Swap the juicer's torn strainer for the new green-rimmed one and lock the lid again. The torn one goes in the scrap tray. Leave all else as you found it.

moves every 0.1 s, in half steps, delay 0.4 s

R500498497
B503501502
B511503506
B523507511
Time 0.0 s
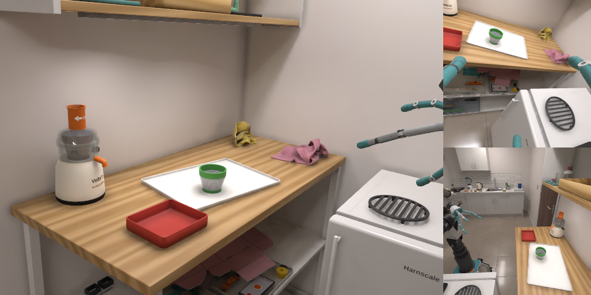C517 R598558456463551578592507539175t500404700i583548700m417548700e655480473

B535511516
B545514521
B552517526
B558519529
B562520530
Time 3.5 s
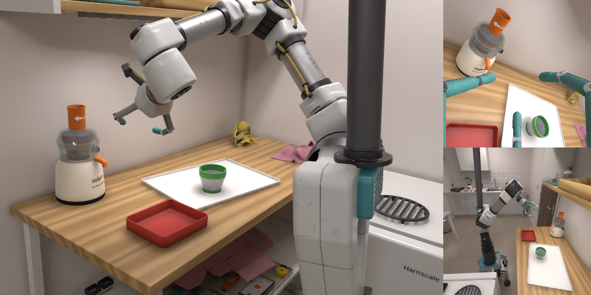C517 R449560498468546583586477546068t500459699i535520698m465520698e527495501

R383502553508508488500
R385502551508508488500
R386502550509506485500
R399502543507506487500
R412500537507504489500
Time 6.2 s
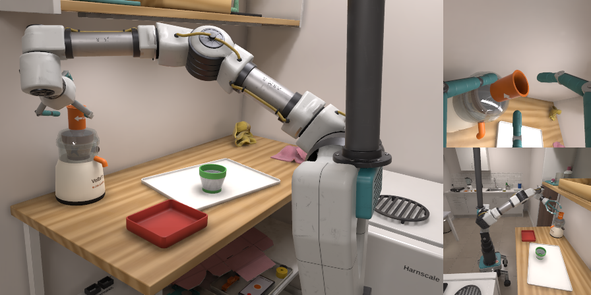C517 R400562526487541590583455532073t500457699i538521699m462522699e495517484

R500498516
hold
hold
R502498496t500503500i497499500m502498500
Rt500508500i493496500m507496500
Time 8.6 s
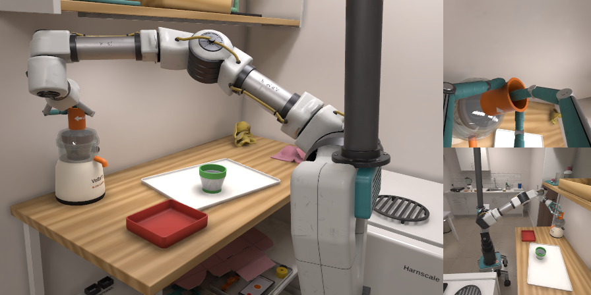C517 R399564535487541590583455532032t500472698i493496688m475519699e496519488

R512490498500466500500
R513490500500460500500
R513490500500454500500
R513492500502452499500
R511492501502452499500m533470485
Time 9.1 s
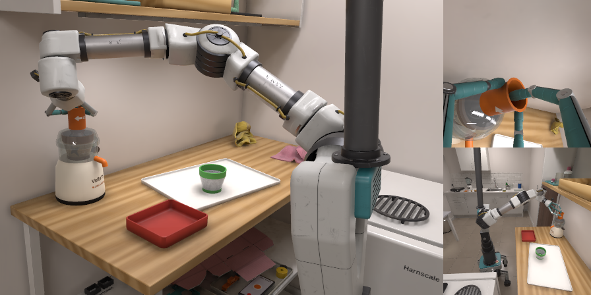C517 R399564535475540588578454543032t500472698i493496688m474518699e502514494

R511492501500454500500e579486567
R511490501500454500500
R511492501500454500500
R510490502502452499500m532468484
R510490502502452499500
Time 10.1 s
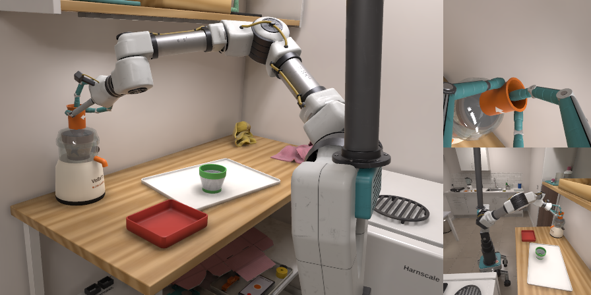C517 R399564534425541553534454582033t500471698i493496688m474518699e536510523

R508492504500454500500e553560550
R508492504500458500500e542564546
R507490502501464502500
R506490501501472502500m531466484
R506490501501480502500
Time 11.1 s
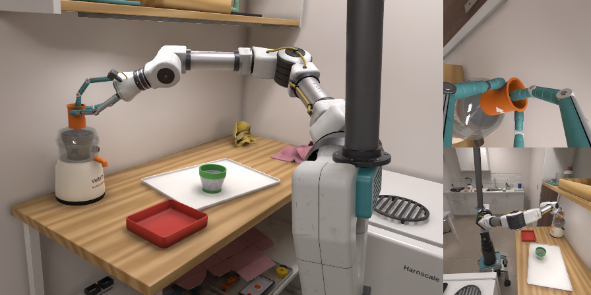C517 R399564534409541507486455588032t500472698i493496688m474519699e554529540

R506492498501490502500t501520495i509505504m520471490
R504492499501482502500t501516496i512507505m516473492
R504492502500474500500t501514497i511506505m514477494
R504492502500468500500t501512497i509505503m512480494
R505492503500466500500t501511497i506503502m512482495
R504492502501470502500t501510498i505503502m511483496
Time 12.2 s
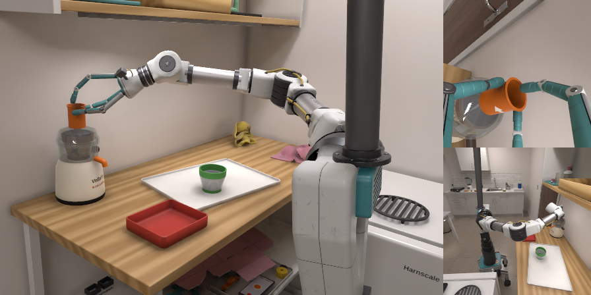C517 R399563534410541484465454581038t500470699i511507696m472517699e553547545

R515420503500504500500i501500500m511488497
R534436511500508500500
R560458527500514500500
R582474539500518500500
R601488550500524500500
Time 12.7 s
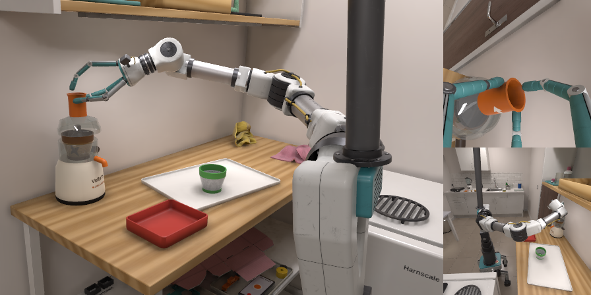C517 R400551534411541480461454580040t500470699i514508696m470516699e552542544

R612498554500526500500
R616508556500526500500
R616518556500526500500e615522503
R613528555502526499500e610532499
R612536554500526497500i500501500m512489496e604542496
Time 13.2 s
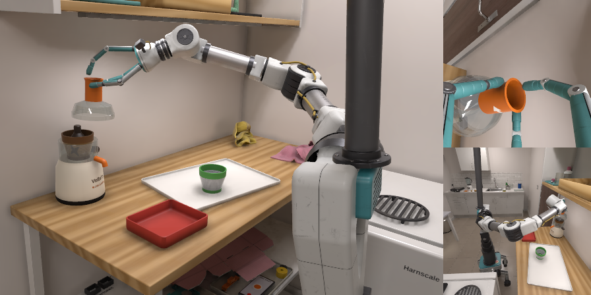C517 R415544542409540491472454584041t500470699i514508696m470516699e570540546

R608546552500524497500e599554492
R605552551499524498500
R604556550500524500500
R604560550500524500500
R601564550500524500500
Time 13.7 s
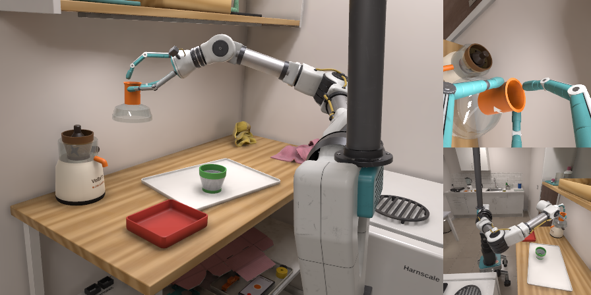C517 R440550556409540510489454588041t500470699i514508696m471516699e593547545

R598566549499524498500
R598566549500524497500
R598564549500524497500
R598564549500524500500e572570455
R598564549500524500500
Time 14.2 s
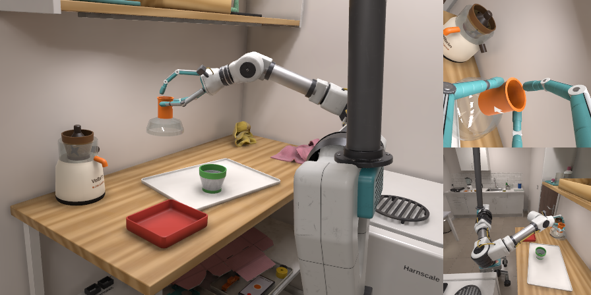C517 R463563569412540526505454589041t500469699i514509696m471516699e613562540

R598564549500524500500
R598564549500524500500
R598564549500522500500
R596564549500522500500e555550443
R580568539500520497500e541546452
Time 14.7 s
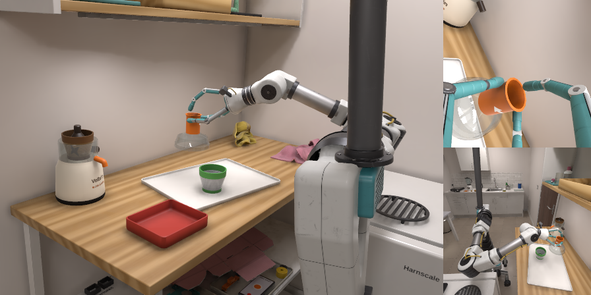C517 R485578582418540541521454586041t500469699i514509696m471516699e628576531

R558570528500516497500
R532562515
R518552506500504500500
R507538499
R503526498t500507499m508492498
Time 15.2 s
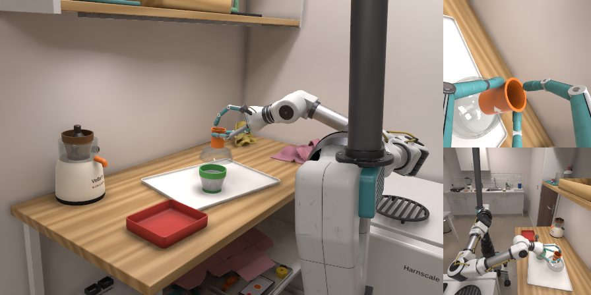C517 R505593593426541554535454582041t500469699i514509696m471516699e639586519

Rt500502500m503497500
R500504497t500499500m499500500
Rt500499500i501501500m499500500
Rt500499499i502501500m499501499
Rt500498499i503502500m498501499
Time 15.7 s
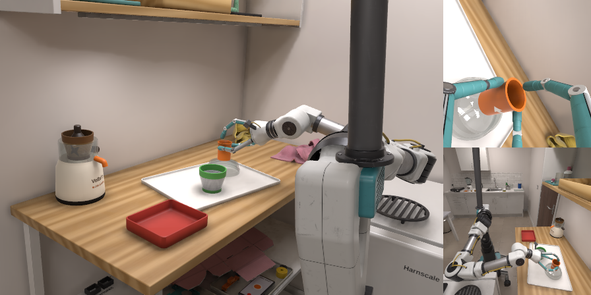C517 R509604595428541556537454581041t500469699i514509696m471517699e641587517

Rt500495500i508504501m496503500
Rt500488500i518510502m491505500
Rt500491501i517510503m493504501
Rt500496500i512507501m497502500
Ri505503500m501499500
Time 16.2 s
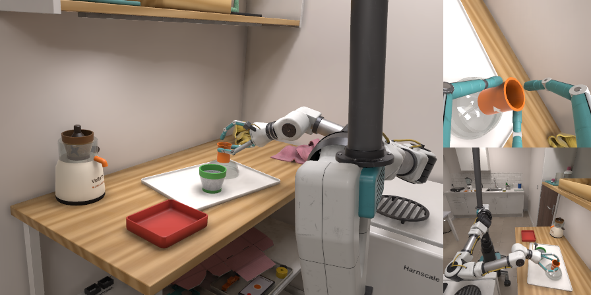C517 R509604595428541556537454581048t500465699i517511696m469518699e641587517

Rt500501500i502501500m501499500
hold
hold
Ri501500500
R499496496
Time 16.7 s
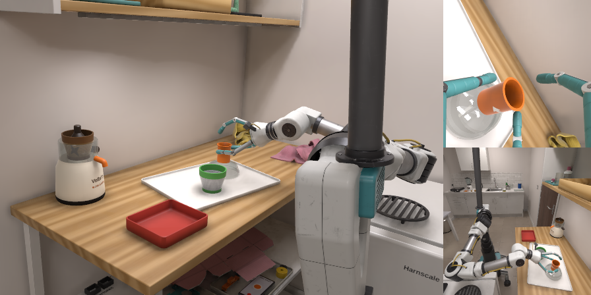C517 R509604595428541556537455581073t500456699i537522699m462522699e641587517

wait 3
R499484496
R501468494e497502502
R501444492e497498505
R496428488t500503500i498499500m502499500e492492512
R478430479499496498500t500508500i493496500m507496500e483478524
R454440468498494497500t500512500i490494500m510494500e469470538
R425456455495490494500t500512500i490494500m510494500e454458552
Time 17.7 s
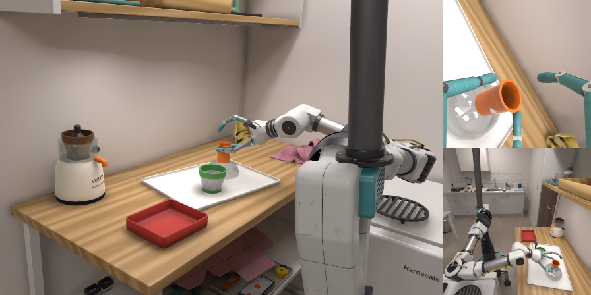C517 R509600595428541556537455581074t500457699i537522699m462522699e641587517

R404464444495488491500t500503500i497498500m504498500e438450563
R390468437495486491500t500507498i491495498m510495498
R388472434495484491500t500501500i498499500m502499500
R385472433494484489500t500504500i497498500m504498500
R385472433494484489500t500498501i502501501m498501501
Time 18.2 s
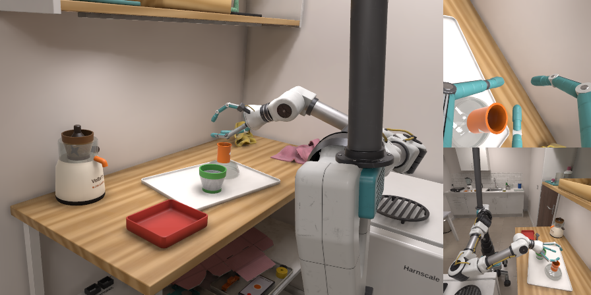C517 R497588588426544551531456584048t500471700i527515699m473515699e633580526

R384470432494484489500
R384470432495484491500
R385470433495484491500
R385472433495486491500e392426525
R385472433497486490500e388424518
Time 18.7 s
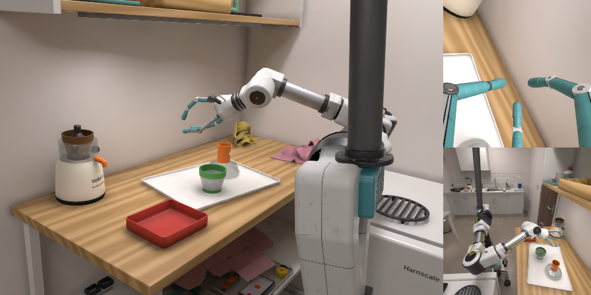C517 R472584574425552540518457589042t500472699i524514699m477514699e614563540

R385470433497484490500
R387470432497484490500
R385472433497484490500
R385472433497484490500
R385472433497484490500e377452481
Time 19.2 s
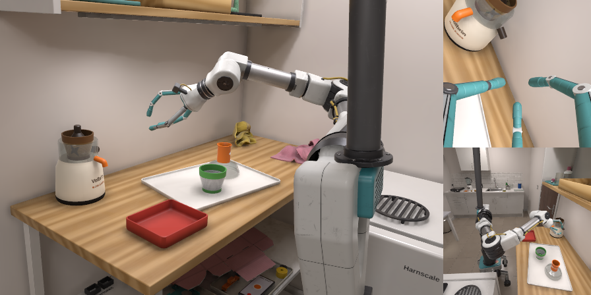C517 R446578559425559530504459591043t500472699i524514699m476514699e589545546

R385472433497484490500e376458473
R388470434497486490500
R396472437498486491500
R409476444499488493500
R433482458501490494500
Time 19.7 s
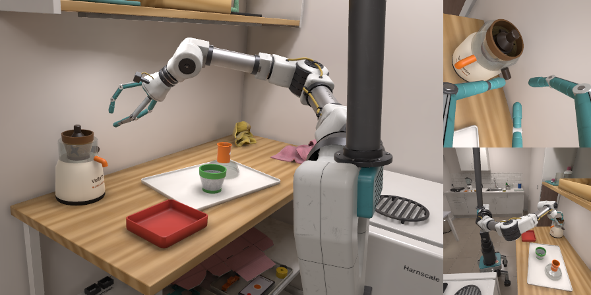C517 R421573545428567519490463592043t500472699i524514699m476514699e561533543

R455486472500494497500
R478492485
hold
hold
hold
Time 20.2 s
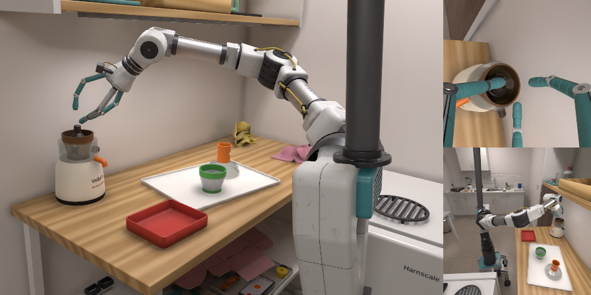C517 R403570534431571512480464591043t500472699i524514699m476514699e541530536

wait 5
R498504497499500496500
R493512498499500493500
R490528498498500491500
R489538496498500491500
R493538498
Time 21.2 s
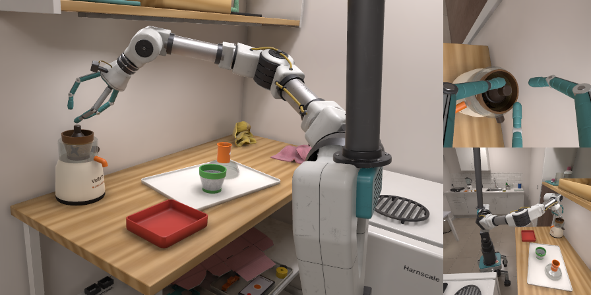C517 R401569534431571512480464591043t500472699i524514699m476514699e539530536

R498530497
R500518497
hold
hold
Rt500503500i498499500m502499500
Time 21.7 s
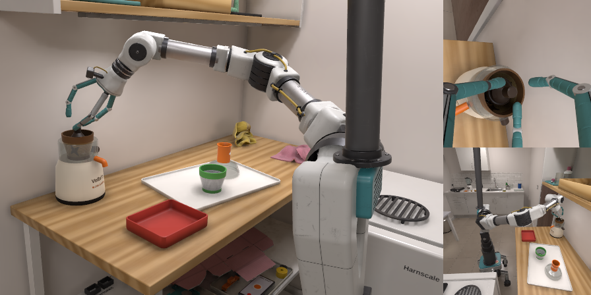C517 R400576534435575511478467592043t500472699i524514699m476514699e535532535

Rt500508500i494496500m507496500
Rt500512500i490495500m510494500
Rt500506500i491495500m508495500
Rt500504499i495497499m505497499
Rt500508497i492495497m509494496
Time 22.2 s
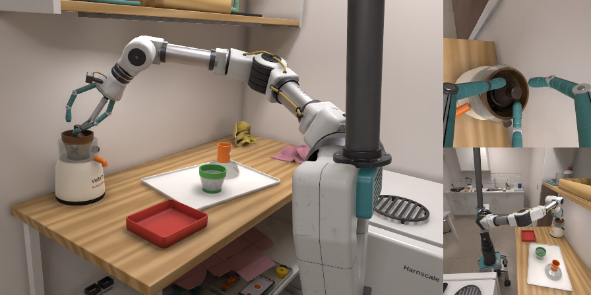C517 R400578534435575511478467592036t500476699i522512699m479512699e535532535

Rt500507498i495497498m507495497
hold
Rt500506499m507494498
Rt500507498i495497499m508493497
Rt500508498i495497498m509493496
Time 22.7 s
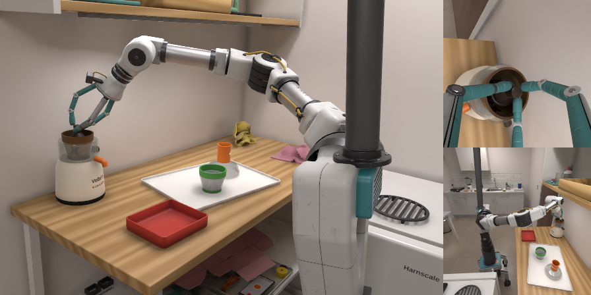C517 R400578534435575511478467592017t500484699i511506697m487509699e535532535

hold
hold
R502484496
R503470495501500502500
R508452494502500506500
R513442494503500513500
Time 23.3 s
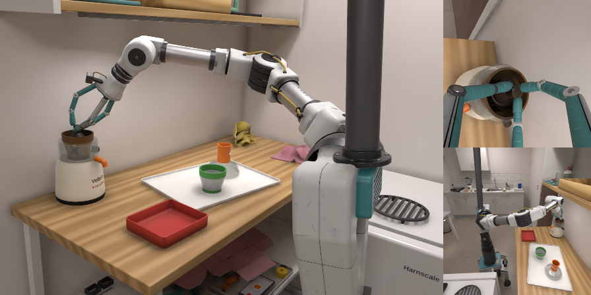C517 R400578534435575511478467592016t500484699i510506697m487509699e535532535

R519440495503500520500i495496498m510492496e545490515
R525442496504500525500t500509497i493495498m511491496
R527448492504500527500t500511497i491495497m512490495
R529452492504500527500t500511496i491495496m513489494
R537460491503500523500
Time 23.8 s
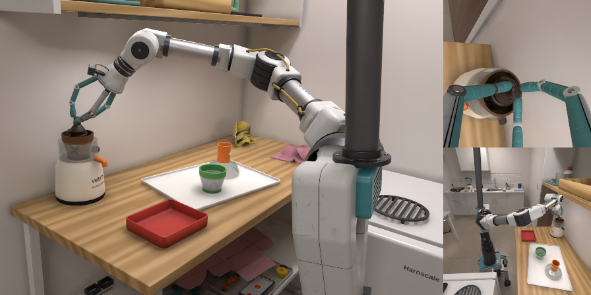C517 R401569534430571512480464591016t500484699i510506697m487509699e540530536

R548464492503502516500
R572474494501506504500
R594484499499510496500i494496498m514489494
R610502509498512488500
R616520520497514487500e587514515
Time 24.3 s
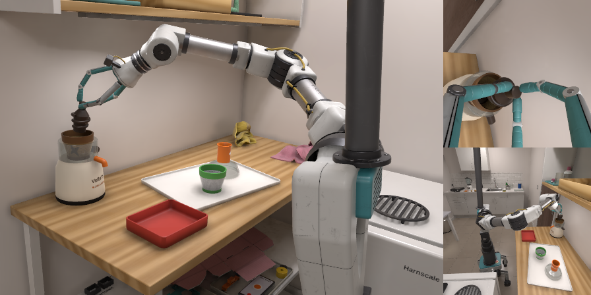C517 R407559533419557514487459590014t500485699i508505696m486508699e553530540

R613542532497514487500e587526515
R605556542497514487500e584536515
R596568546497514487500t500511497i496497499m513488494e575544514
R587574551497514487500
R581580553496514488500
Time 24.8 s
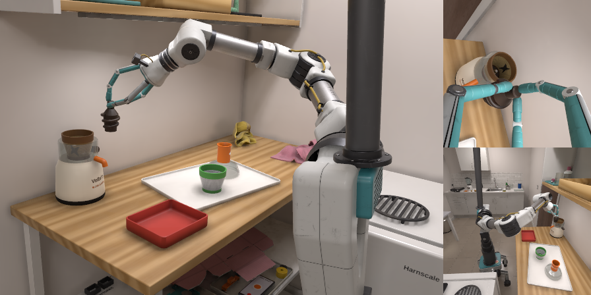C517 R430561537424561521493460592013t500485698i507504696m487508699e570531543

R576584557496512488500
R573586559496512488500
R570586559496512488500
R569584557496514488500
R567586552497512490500
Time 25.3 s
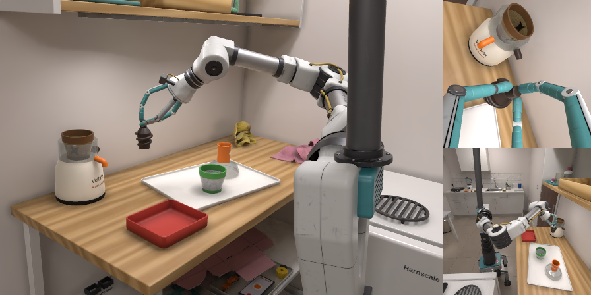C517 R450579549431568526500463593014t500485699i507504697m486508699e586541545

R554584542498510491500t499512496m513487494
R539580530498508494500
R522566515
R512552506
R504534499
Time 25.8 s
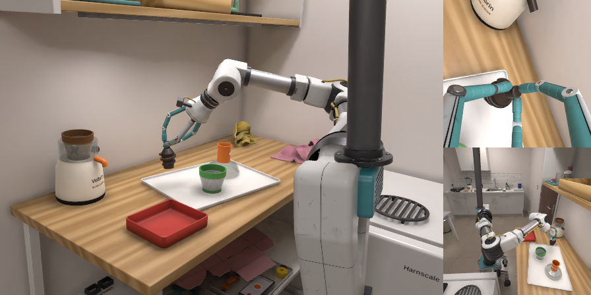C517 R465599562440574530505466594014t500485699i507504697m486508699e597552545

R500524497t499509497i498498499m511490495
Rt500503499i499499500m504497499
Rt500499500i501500500m499500500
Rt500499500i501500500m498500500
Rt500498500i501501500m498500500
